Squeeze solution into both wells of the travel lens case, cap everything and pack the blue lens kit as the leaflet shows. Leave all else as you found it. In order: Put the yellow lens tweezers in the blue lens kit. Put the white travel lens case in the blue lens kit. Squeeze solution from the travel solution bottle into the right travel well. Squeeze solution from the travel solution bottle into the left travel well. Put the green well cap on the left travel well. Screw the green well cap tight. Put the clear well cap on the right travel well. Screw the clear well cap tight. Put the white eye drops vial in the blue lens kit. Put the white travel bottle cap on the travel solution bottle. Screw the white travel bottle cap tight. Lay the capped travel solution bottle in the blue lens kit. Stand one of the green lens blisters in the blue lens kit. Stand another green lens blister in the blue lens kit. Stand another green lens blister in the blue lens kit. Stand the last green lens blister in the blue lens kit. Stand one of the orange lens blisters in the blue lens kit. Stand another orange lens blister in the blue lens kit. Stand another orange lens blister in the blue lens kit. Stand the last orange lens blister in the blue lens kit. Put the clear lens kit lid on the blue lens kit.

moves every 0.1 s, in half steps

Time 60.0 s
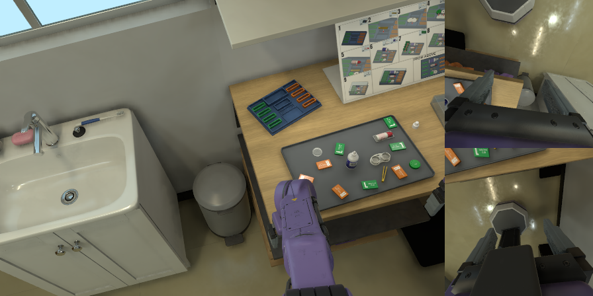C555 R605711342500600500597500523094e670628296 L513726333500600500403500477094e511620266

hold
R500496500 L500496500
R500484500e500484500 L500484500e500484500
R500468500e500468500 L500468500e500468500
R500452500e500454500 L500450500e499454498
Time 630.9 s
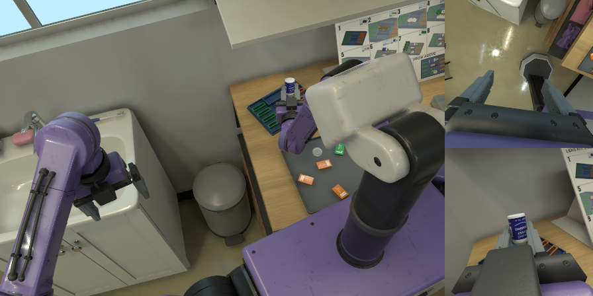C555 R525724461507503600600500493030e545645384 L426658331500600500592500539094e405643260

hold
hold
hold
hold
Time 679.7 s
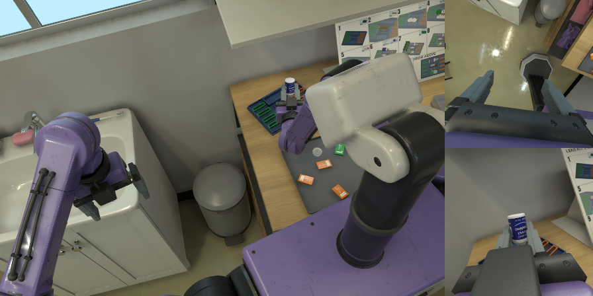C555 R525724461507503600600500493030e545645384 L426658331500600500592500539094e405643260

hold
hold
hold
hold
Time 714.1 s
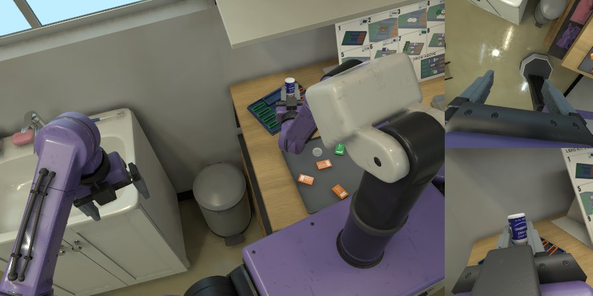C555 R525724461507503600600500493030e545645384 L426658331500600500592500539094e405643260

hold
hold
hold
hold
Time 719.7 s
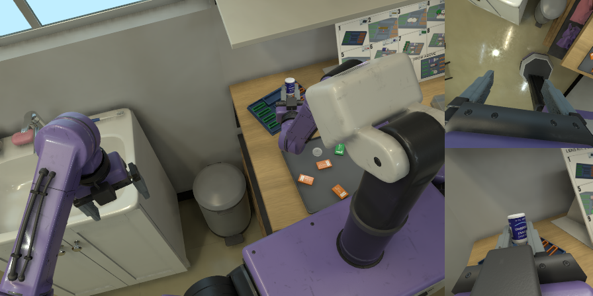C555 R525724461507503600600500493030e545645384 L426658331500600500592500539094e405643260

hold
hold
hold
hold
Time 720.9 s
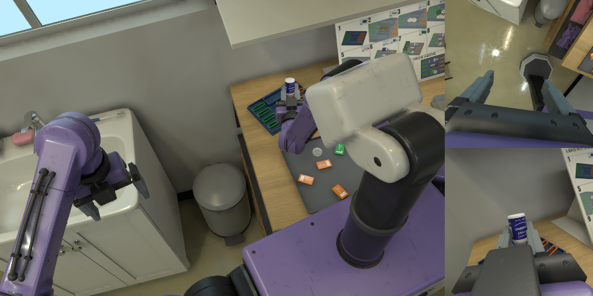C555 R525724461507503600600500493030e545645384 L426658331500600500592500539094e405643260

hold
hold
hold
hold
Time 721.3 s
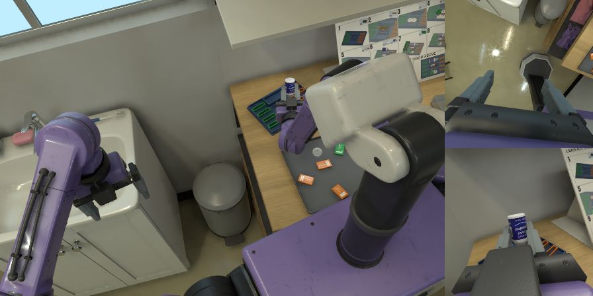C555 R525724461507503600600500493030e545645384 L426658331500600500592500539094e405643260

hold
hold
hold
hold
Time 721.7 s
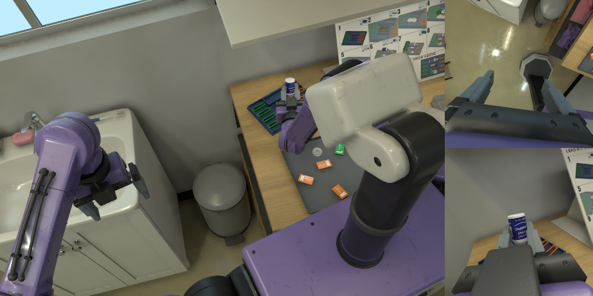C555 R525724461507503600600500493030e545645384 L426658331500600500592500539094e405643260

hold
hold
hold
hold
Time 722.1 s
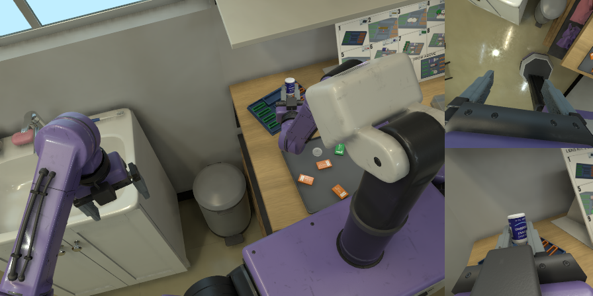C555 R525724461507503600600500493030e545645384 L426658331500600500592500539094e405643260

hold
hold
hold
hold
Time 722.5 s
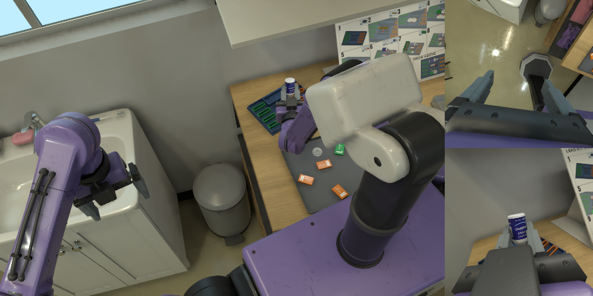C555 R525724461507503600600500493030e545645384 L426658331500600500592500539094e405643260

hold
hold
hold
hold
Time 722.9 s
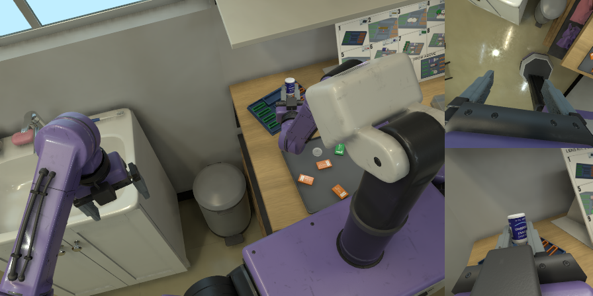C555 R525724461507503600600500493030e545645384 L426658331500600500592500539094e405643260

hold
hold
hold
hold
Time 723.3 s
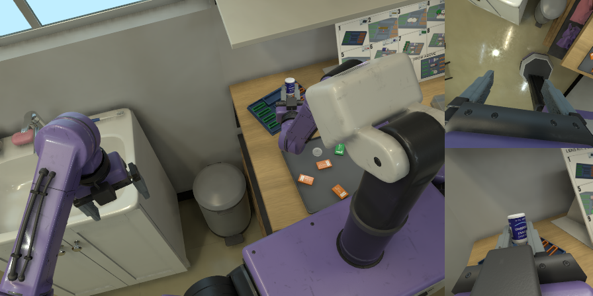C555 R525724461507503600600500493030e545645384 L426658331500600500592500539094e405643260

hold
hold
hold
hold
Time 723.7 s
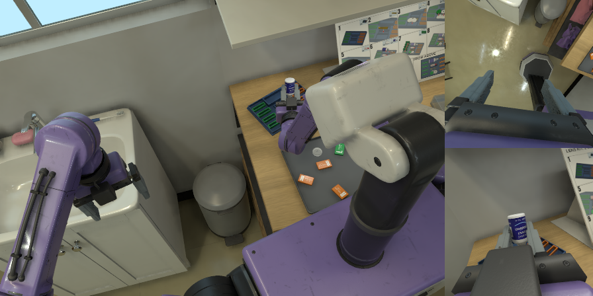C555 R525724461507503600600500493030e545645384 L426658331500600500592500539094e405643260

hold
hold
hold
hold
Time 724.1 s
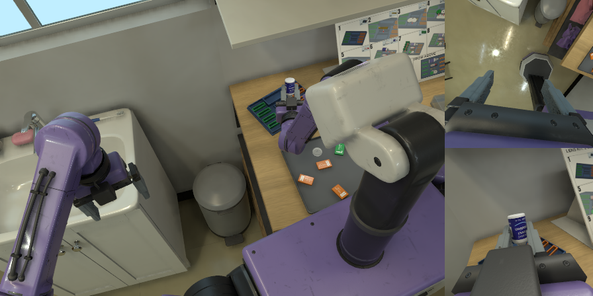C555 R525724461507503600600500493030e545645384 L426658331500600500592500539094e405643260

hold
hold
hold
hold
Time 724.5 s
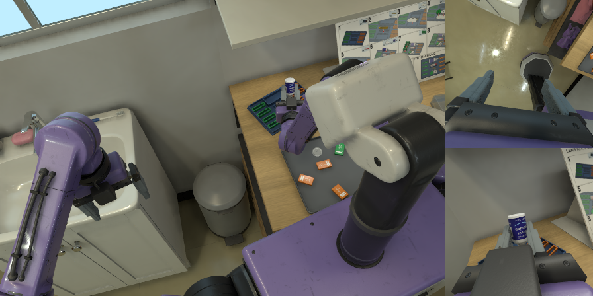C555 R525724461507503600600500493030e545645384 L426658331500600500592500539094e405643260

hold
hold
hold
hold
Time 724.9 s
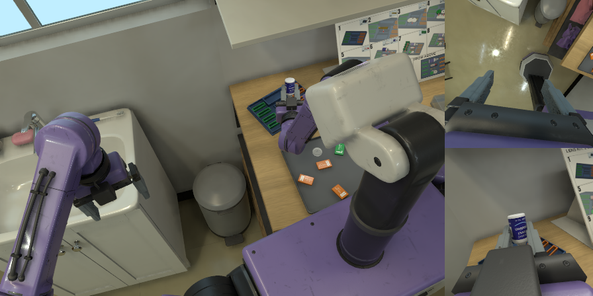C555 R525724461507503600600500493030e545645384 L426658331500600500592500539094e405643260

hold
hold
hold
hold
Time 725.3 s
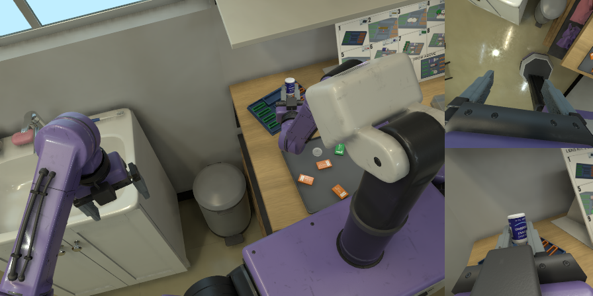C555 R525724461507503600600500493030e545645384 L426658331500600500592500539094e405643260

hold
hold
hold
hold
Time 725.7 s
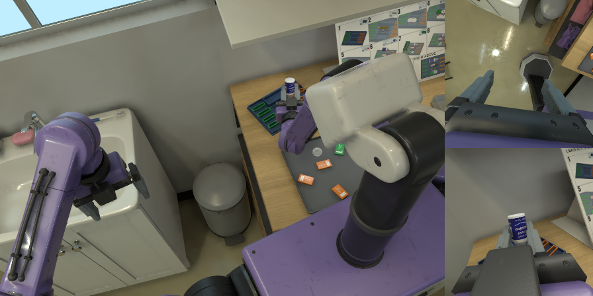C555 R525724461507503600600500493030e545645384 L426658331500600500592500539094e405643260

hold
hold
hold
hold
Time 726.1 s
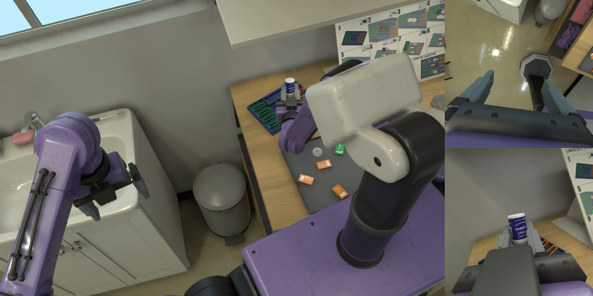C555 R525724461507503600600500493030e545645384 L426658331500600500592500539094e405643260

hold
hold
hold
hold
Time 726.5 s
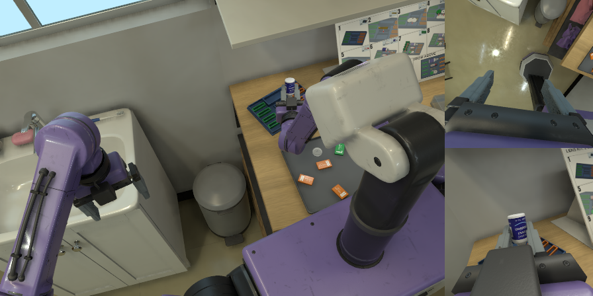C555 R525724461507503600600500493030e545645384 L426658331500600500592500539094e405643260

hold
hold
hold
hold
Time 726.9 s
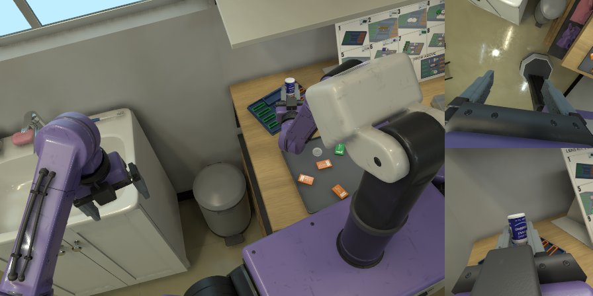C555 R525724461507503600600500493030e545645384 L426658331500600500592500539094e405643260

hold
hold
hold
hold
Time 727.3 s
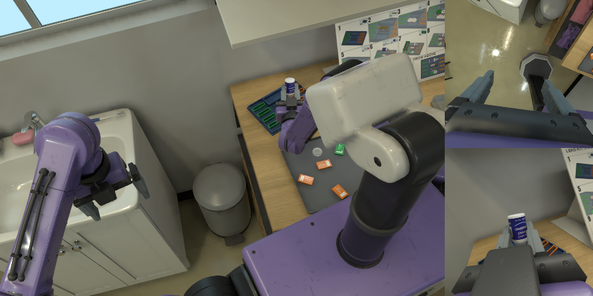C555 R525724461507503600600500493030e545645384 L426658331500600500592500539094e405643260

hold
hold
hold
hold
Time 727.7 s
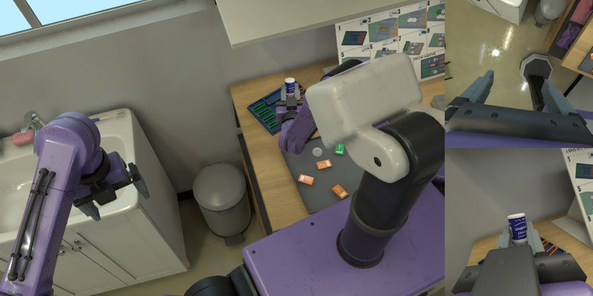C555 R525724461507503600600500493030e545645384 L426658331500600500592500539094e405643260

hold
hold
hold
hold
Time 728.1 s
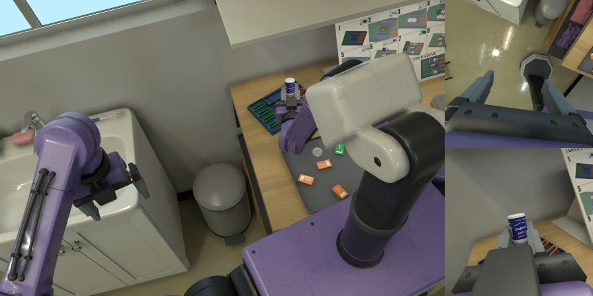C555 R525724461507503600600500493030e545645384 L426658331500600500592500539094e405643260

hold
hold
hold
hold
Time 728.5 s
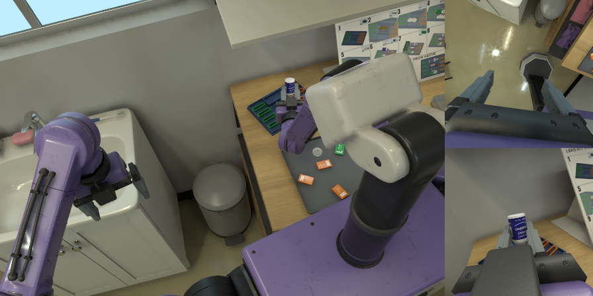C555 R525724461507503600600500493030e545645384 L426658331500600500592500539094e405643260

hold
hold
hold
hold
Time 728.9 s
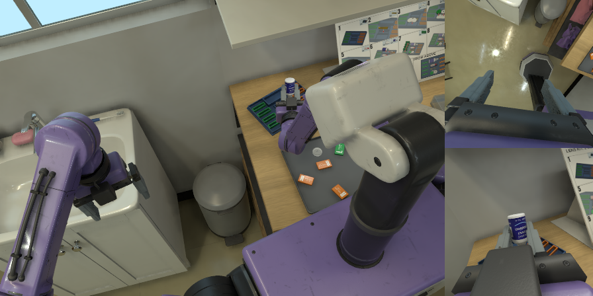C555 R525724461507503600600500493030e545645384 L426658331500600500592500539094e405643260

hold
hold
hold
hold
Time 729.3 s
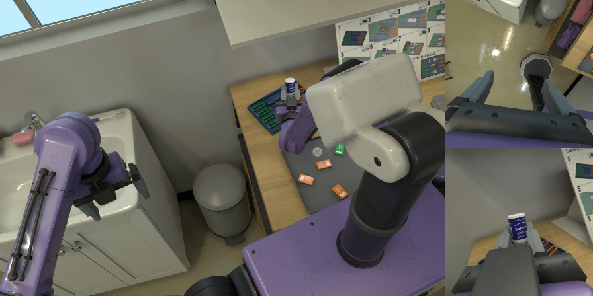C555 R525724461507503600600500493030e545645384 L426658331500600500592500539094e405643260

hold
hold
hold
hold
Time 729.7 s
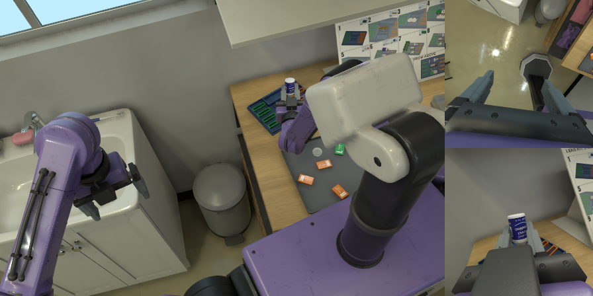C555 R525724461507503600600500493030e545645384 L426658331500600500592500539094e405643260

hold
hold
hold
hold
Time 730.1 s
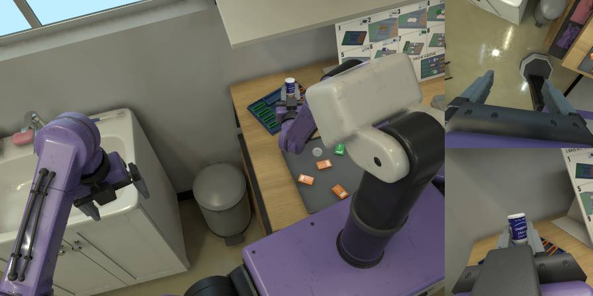C555 R525724461507503600600500493030e545645384 L426658331500600500592500539094e405643260

hold
hold
hold
hold
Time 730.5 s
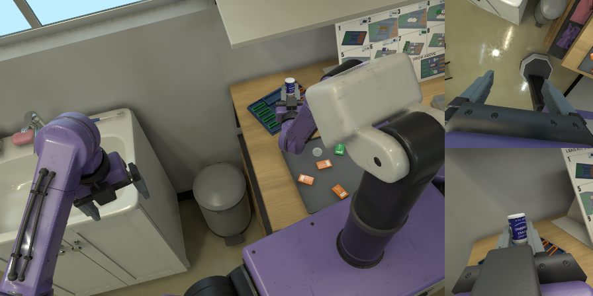C555 R525724461507503600600500493030e545645384 L426658331500600500592500539094e405643260

hold
hold
hold
hold
